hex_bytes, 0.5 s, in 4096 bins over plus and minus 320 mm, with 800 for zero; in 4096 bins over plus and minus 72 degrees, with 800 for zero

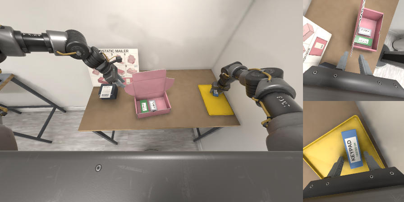R 542 677 523, 19 97 16, 95 -14 -29, 62. L -179 472 433, 41 91 8, 19 0 -98, 33. Base. Head 0 57. Camera 700, 0 84 54, 100 0 0

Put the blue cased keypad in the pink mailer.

8008067FF80A7FF800975800800800800800800B32800800800800800
